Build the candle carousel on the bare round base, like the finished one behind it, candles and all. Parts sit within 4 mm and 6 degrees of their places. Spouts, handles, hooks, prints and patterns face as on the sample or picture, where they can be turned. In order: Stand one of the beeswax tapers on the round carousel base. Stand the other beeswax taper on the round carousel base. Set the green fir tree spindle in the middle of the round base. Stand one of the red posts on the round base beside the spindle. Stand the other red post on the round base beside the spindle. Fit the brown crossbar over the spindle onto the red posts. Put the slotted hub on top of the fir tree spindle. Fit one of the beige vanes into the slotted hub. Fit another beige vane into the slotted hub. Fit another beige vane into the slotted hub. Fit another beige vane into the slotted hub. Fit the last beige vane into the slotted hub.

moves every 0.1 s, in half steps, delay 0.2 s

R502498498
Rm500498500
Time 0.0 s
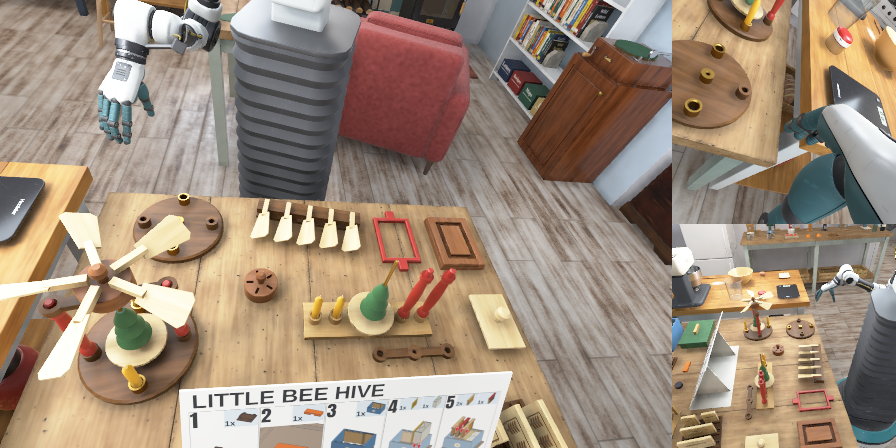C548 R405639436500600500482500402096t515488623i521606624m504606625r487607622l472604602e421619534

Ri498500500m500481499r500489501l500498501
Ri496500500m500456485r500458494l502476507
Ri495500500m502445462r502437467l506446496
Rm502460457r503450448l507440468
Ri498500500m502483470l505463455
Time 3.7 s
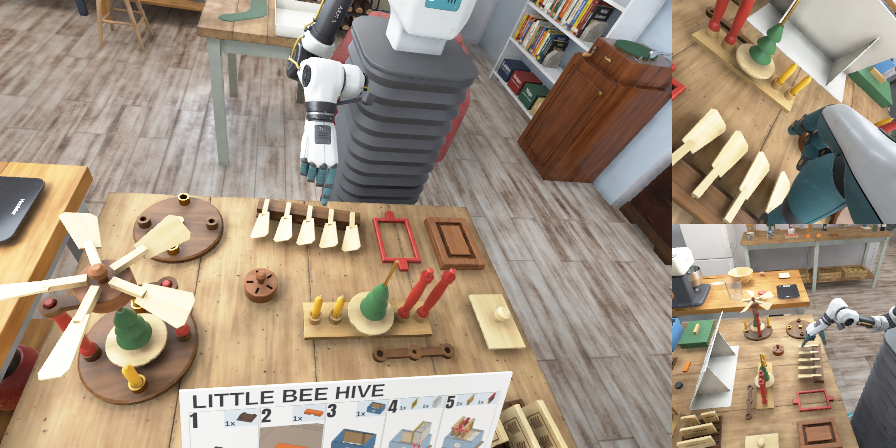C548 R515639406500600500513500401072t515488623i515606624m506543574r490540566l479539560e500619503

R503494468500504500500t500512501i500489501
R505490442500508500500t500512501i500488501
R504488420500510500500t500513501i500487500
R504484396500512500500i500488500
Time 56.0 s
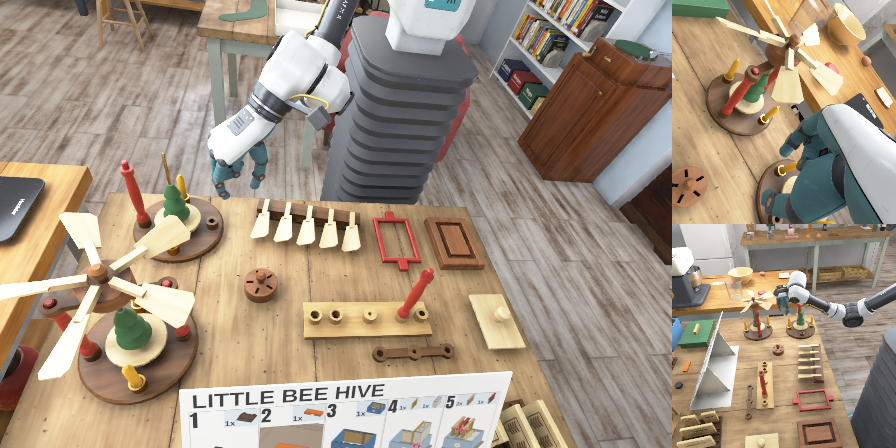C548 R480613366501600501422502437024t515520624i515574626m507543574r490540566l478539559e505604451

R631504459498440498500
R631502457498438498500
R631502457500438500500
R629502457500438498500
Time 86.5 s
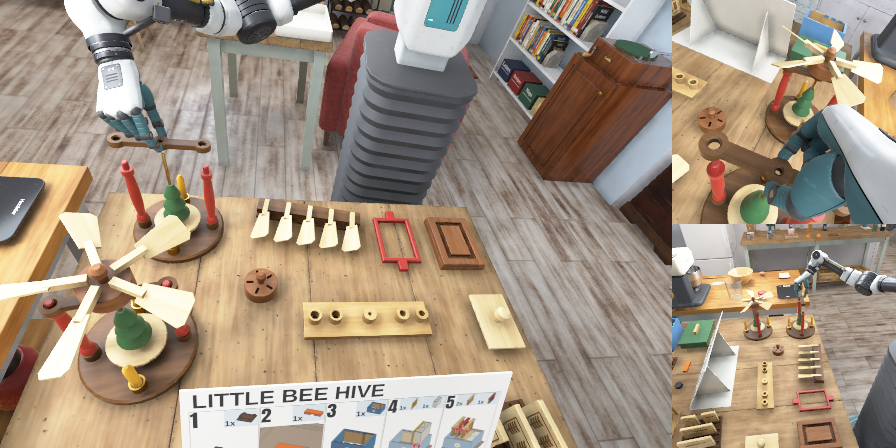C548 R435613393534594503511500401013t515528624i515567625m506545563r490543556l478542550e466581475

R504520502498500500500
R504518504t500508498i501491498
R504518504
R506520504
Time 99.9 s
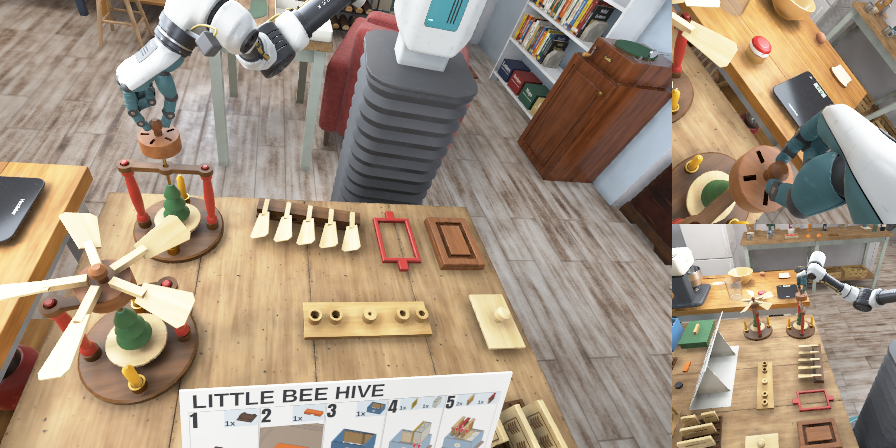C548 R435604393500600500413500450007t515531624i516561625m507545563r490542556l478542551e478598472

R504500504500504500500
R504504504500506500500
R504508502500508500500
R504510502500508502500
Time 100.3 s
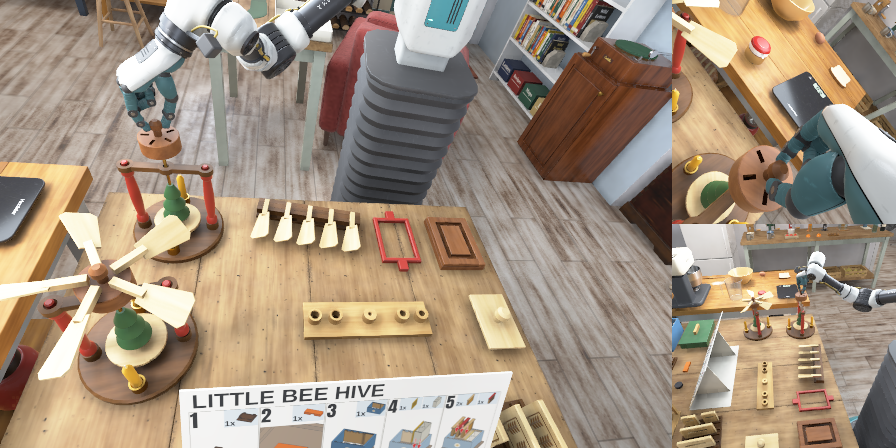C548 R435604393500600500413500451007t516532624i516561625m507545563r490543556l478542551e478598471

R502510502
R502510502
R502508502
R502504502
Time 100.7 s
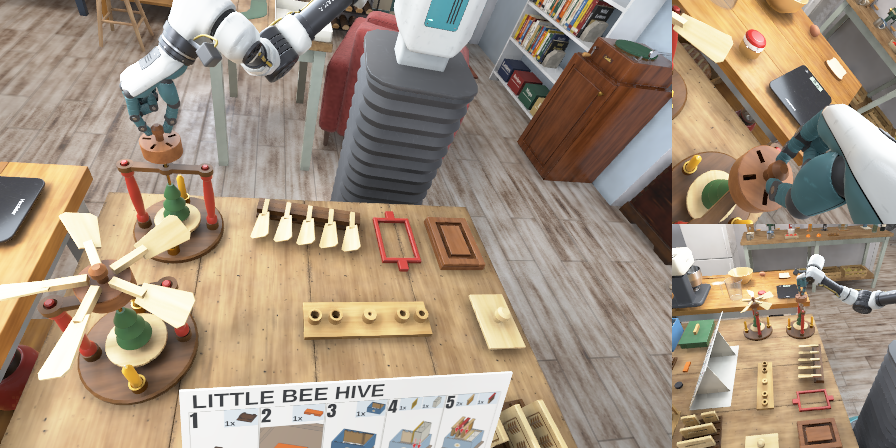C548 R436607393499600500411499455007t516532624i516561625m507545563r490543556l478542551e480600471

hold
hold
R502504502
R502512502
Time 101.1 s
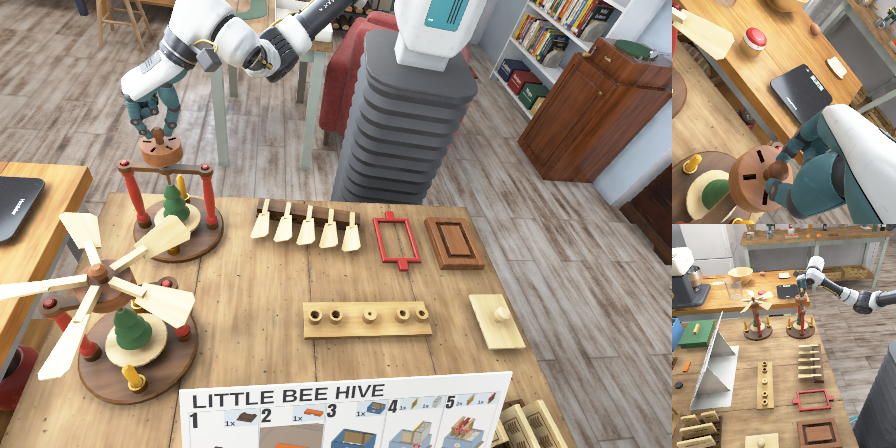C548 R435609393499600500411499455007t516532624i516561625m507545563r490543556l478542551e480600472

R502520502500498500500
R504526502
R502528502500498500500
R502522502500498500500
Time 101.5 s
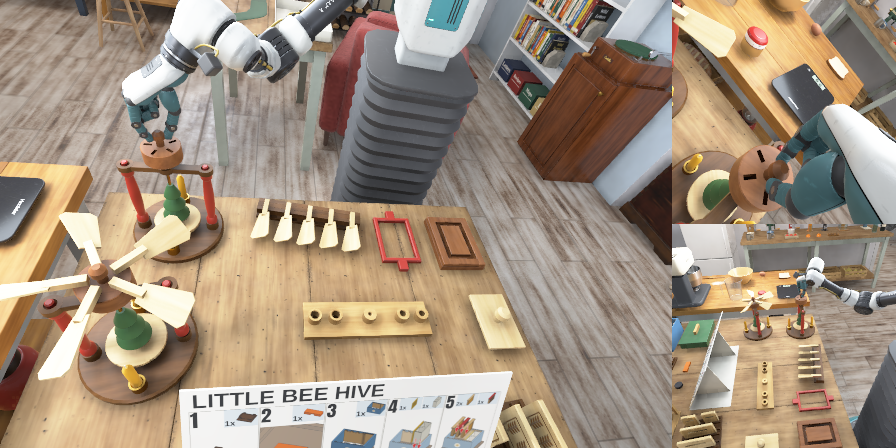C548 R435611393499600499411499455007t516532624i516561625m507545563r490543556l478542551e480601472

R502514502
hold
R504502502
R502498500
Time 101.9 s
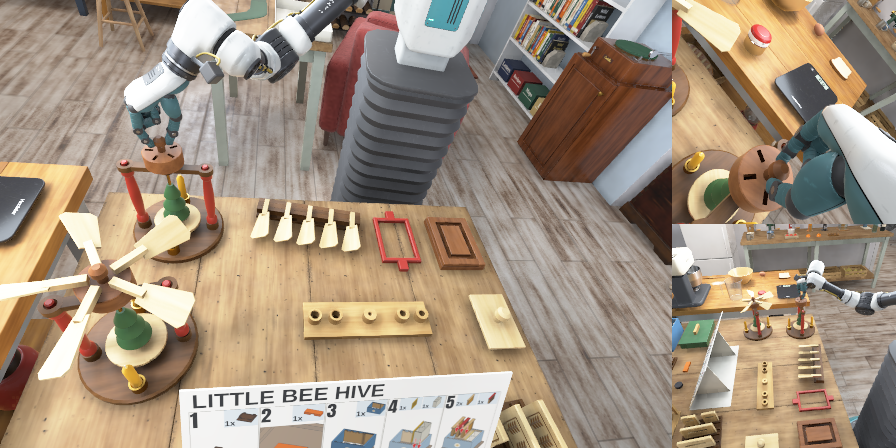C548 R435614394498600499411498454007t516532624i516561625m507545563r490543556l478542551e480602474

R502496500
hold
hold
Rt502512497i502487496
R504496502t501504499i501496499
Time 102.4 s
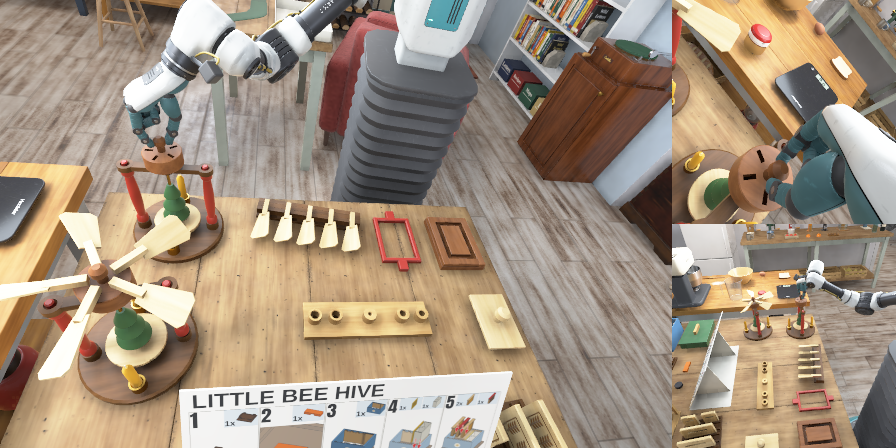C548 R435613393499600499411499454007t516532624i516561625m507545563r490543556l478542551e480602474

Rt500499500i500501500
Rt500497500i500503500
Rt500495500i500505500
Rt500493500i500508500m500498503r500498504l500499504
Rt499495500i499506500m500498507r500499504l500499503
Ri499503500m500498508r500498507l501498506
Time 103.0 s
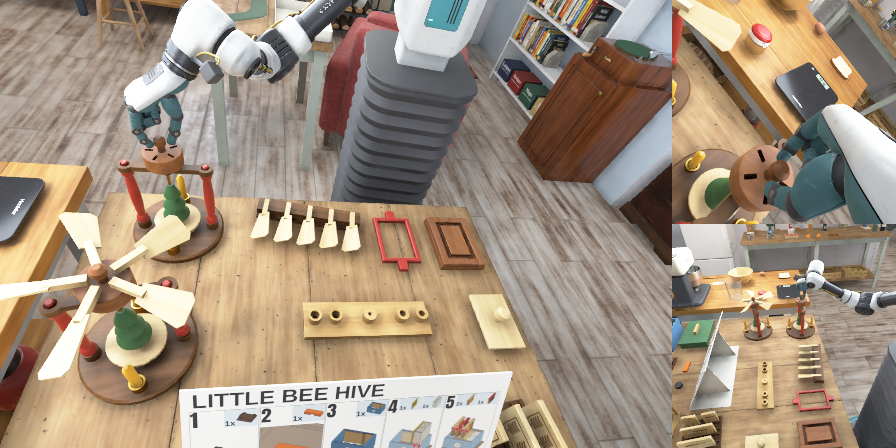C548 R435613393499600499411499454012t516528624i516565625m507545563r490543556l478542551e480602474

R502494502t500496500i500504500m500500506l501499503
R502486502i500503500m499501504r500500503l500500503
R502476502m499501503r500500502l500500502
R508458502r500500502
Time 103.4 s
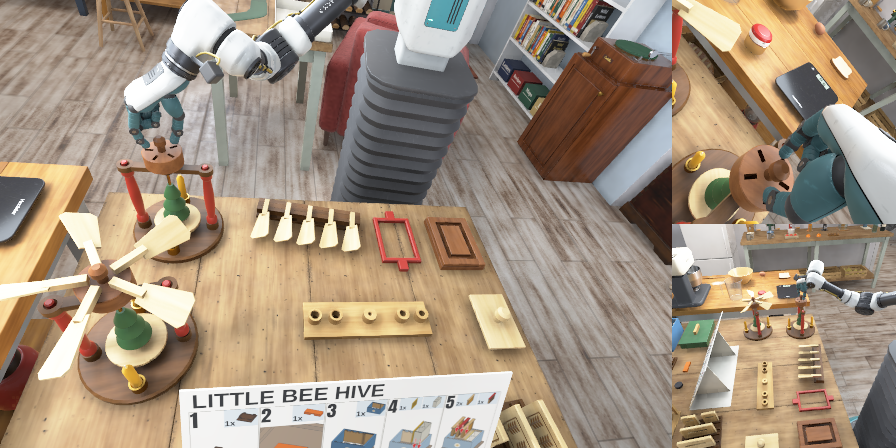C548 R435613393499600499411499454021t515522624i515573626m507543572r490540563l478539557e480602474

R514444504498504502500m500500501
R530442507496508504500r500500502l501500501
R548456513496512504500r500500501
R572486518494516504500
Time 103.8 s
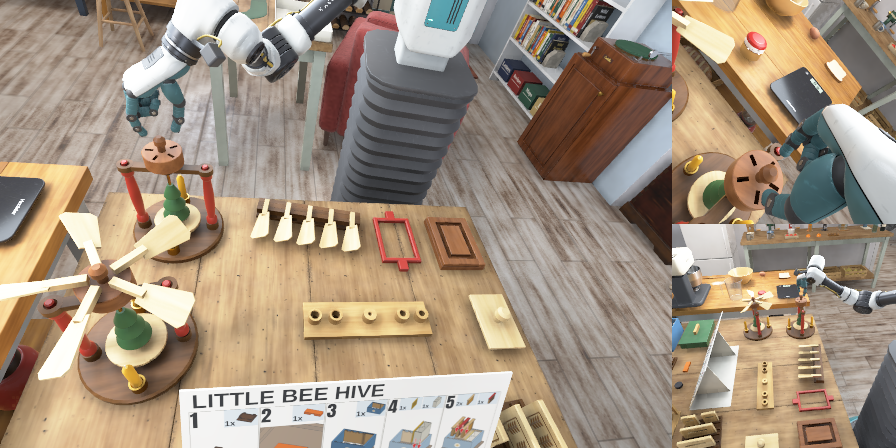C548 R436607393498600499411498454024t515520624i515574626m506543574r490540565l478539558e480600472

R589518526494520506500
R601552532494522506500
R603572534494522506500
R599590534494522506500
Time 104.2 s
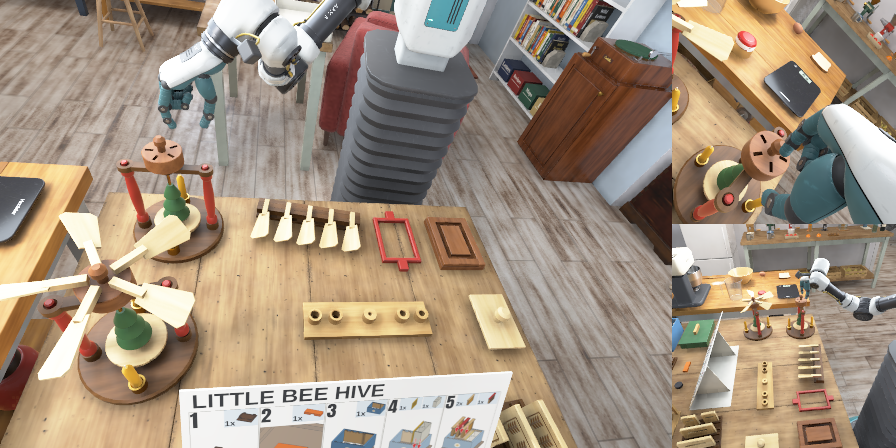C548 R451605398494600495406492466024t515520624i515574626m506543574r490540566l479539559e486606471

R589598534496522506500
R577606534500522502500
R565614535502522496500
R553620537506524492500
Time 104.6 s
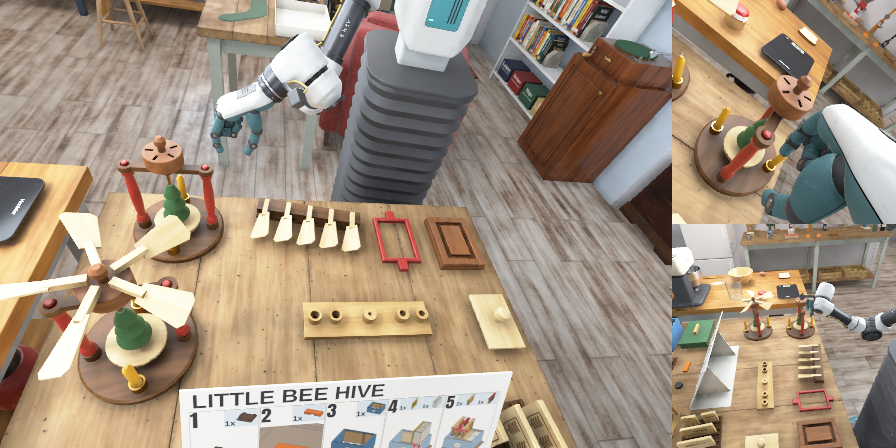C548 R469623404489599492403487481024t515520624i515574626m506543574r490540566l479539559e506622477

R543620539508524488500
R537608535508520488500
R531594531506518488500
R524570523504514490500
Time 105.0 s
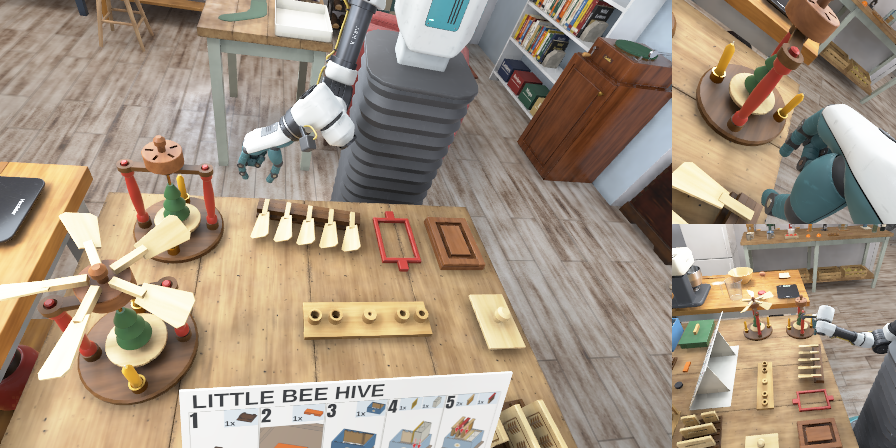C548 R479647412494600498400494497024t515520624i515574626m506543574r490540566l479539559e520630486

R516546516502508492500
R508522508500504496500
hold
hold
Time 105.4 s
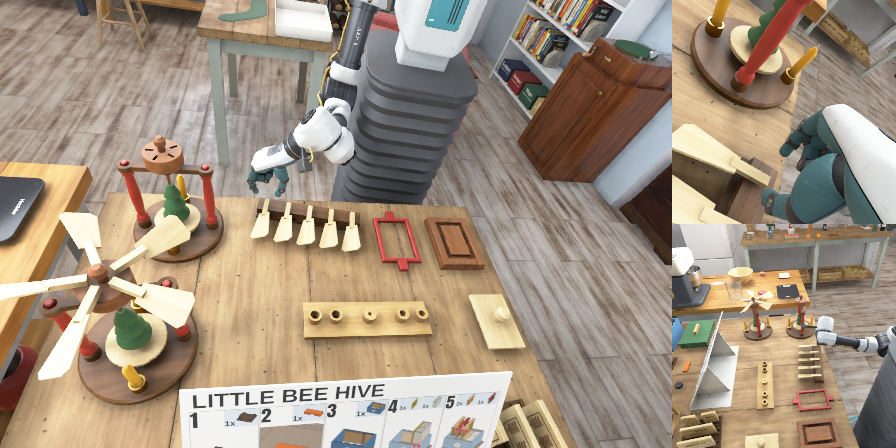C548 R484661416500600500400500505024t515520624i515574626m506543574r490540566l479539559e525632491

hold
hold
hold
R502496498
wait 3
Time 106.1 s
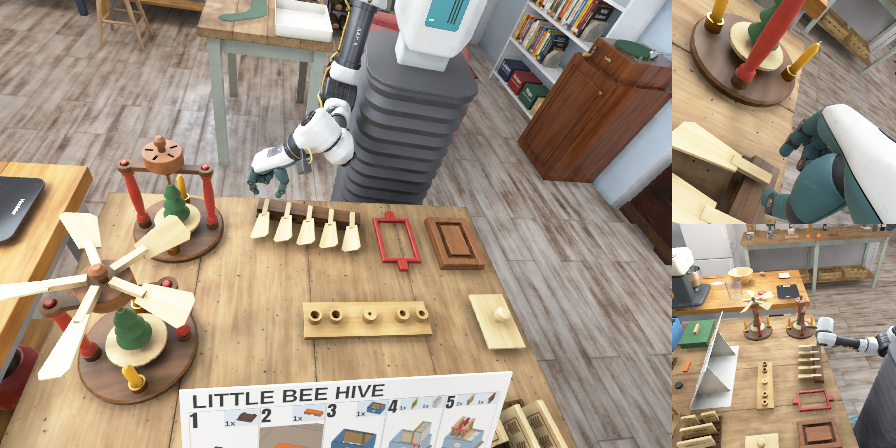C548 R484661416500600500400500506024t515520624i515574626m506543574r490540566l479539559e525632491

R502508500t500504500i500495500
R502518502
R502526502500498500500t500504500i500494500
R502526502t500503501i500494500
R502522500t500503501i500494500
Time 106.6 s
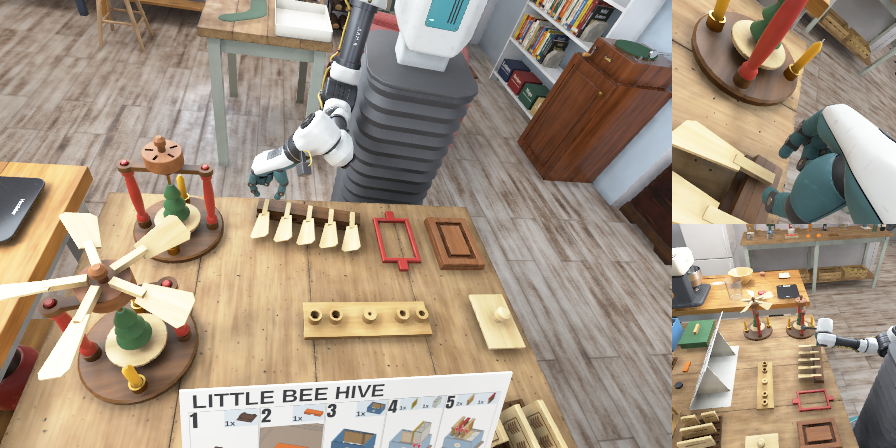C548 R484663416500600500400500506019t515523624i515571626m506543574r490540566l479539559e525632492

R502512500t500504500i500494500
R502504500t499506500i500494500
Rt499506500i500494500
Rt500505500i501494500
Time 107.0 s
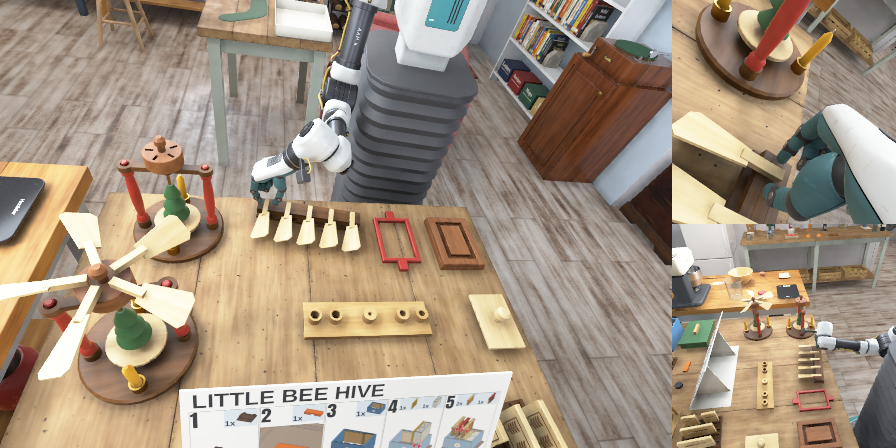C548 R484668416500600500400500505013t515526625i515565626m506543574r490540566l479539559e525633493

Rt500506500i501494500
Rt500506500i501493500
Rt500503499i500496499
R502498502498502500500t501506498i501491497m500500499r500500499l500500499
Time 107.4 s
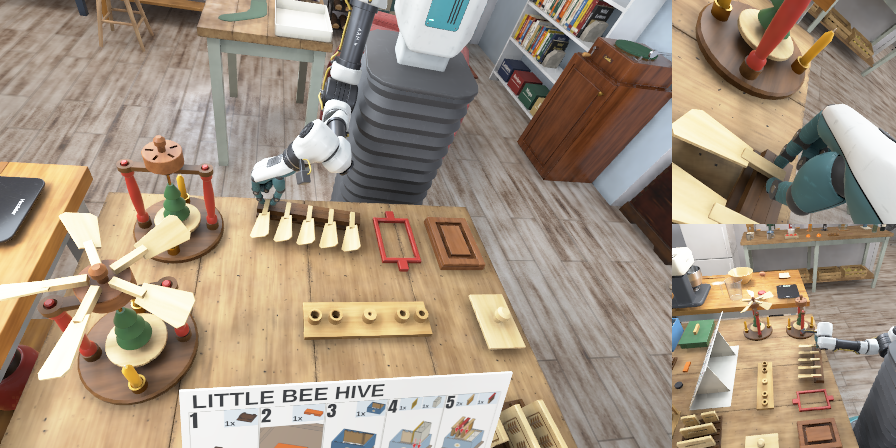C548 R484668416500600500400500505003t515533625i516558626m506543574r490540566l479539559e525633493

R502496502496504502500t501510496i502488495m500500497r500500497l500500497
R504488504494506502500t501512496i502487495
R504478504492508504500t501513496m500500497r500500497l501501497
R502470504m500500497r500500497
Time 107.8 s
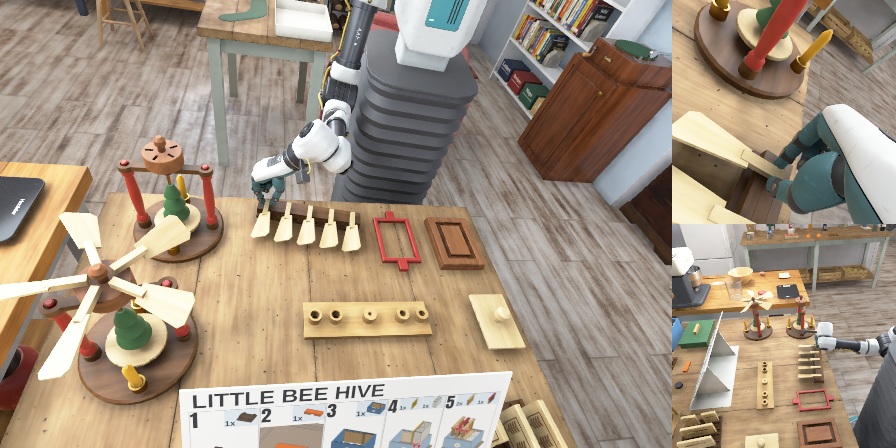C548 R484668416500600499400500506001t515533625i516556626m506543573r490540565l478539558e525633493

R502468502t502512496m500500497l501501498
R502476500m500500497r500500497l500500498
hold
Rm500500497r500501497l500500498
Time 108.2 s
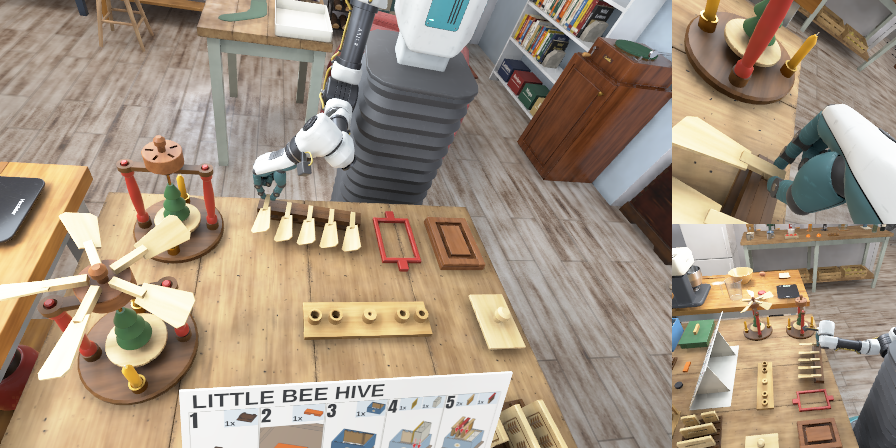C548 R484664416498600495400498510001t515534624i516556626m506544569r490540561l479540555e526633494

hold
Rm500500497r500501498l500501498
hold
R502494498t502513496i503487495m500501498r500501499l500501499
R500488492t502514495i503486494
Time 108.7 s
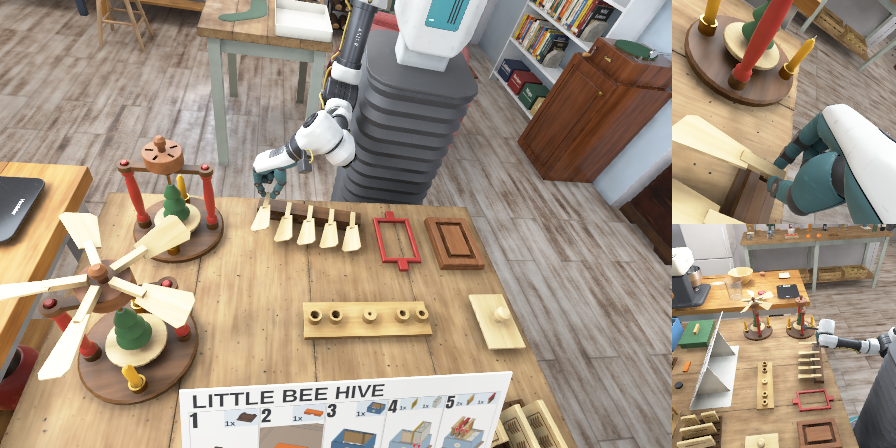C548 R484663416498600495400498510001t515534624i516556626m506544565r490541558l478541552e526633493

R500478484t502515495m500501499r500501499
R497462472498500500500r500501499
R495444460498502500500i501485494
R489426448498502500500
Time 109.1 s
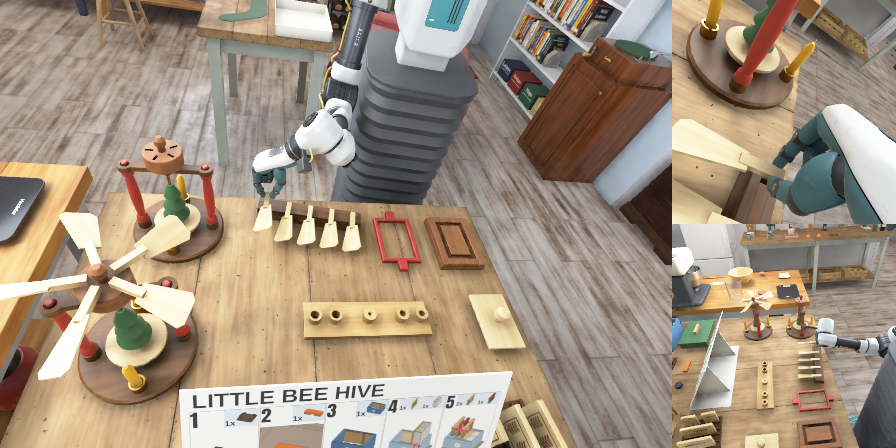C548 R484661415498600495400498510001t515534624i518556626m506545563r490542556l478542551e526633491

R485414438498504500500
R477406432498504500500
R469402433498506502500
R457400437498506502500
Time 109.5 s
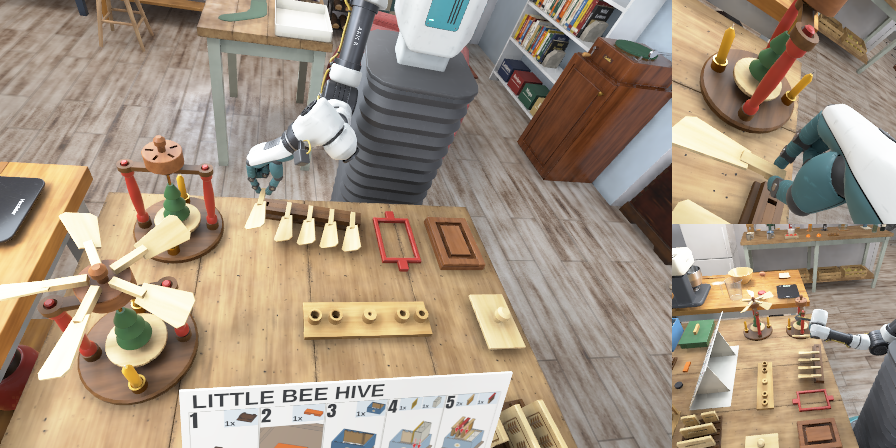C548 R482648405498600494401499511001t515534624i516556625m506545563r490543556l478542551e524628479

R447402441498508500500
R429406451
R415414464498506498500
R404422482498506500500
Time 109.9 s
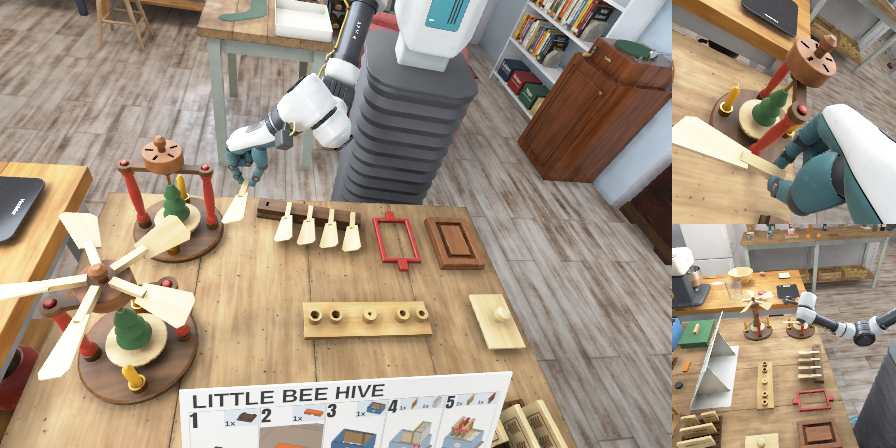C548 R473629391497600493401499516001t515534624i516556625m506545563r490543556l478542551e518617461

R396428494498506500500
R394438506498506500500
R400450512498506500500
R418470514498506500500
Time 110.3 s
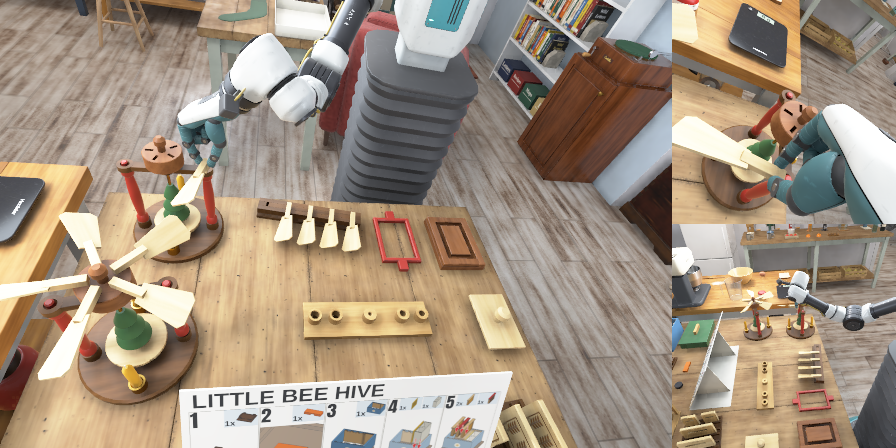C548 R454614386498600493402500520001t515534624i516556625m506545563r490543556l478542551e505603451

R438486509498504500500
R462502505
R480508502498502502500
R494508502
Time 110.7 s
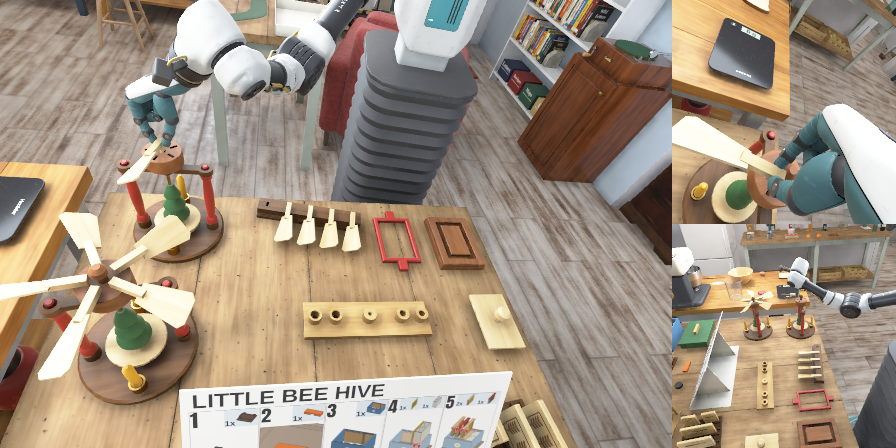C548 R438608387499600492403501523001t515534624i516556625m506545563r490543556l478542551e495594450

hold
R502496502500500500500
hold
hold
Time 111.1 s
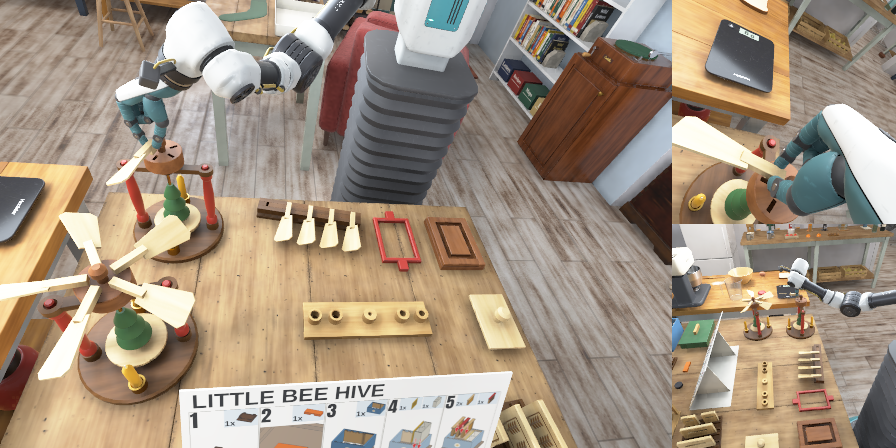C548 R434609387498600491403501524001t515534624i516556625m506545563r490543556l478542551e494594451

R504500502502502500500
R504504500
R504506500502502500500
R504508500502502502500
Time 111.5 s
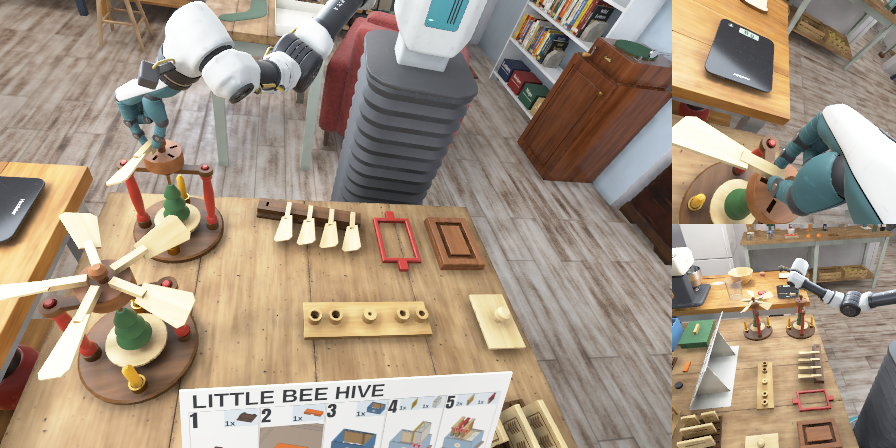C548 R433610387499600492403501525001t515534624i516556625m506545563r490543556l478542551e494593451

R502510502502502502500
R502510502
R502506504
R502504504
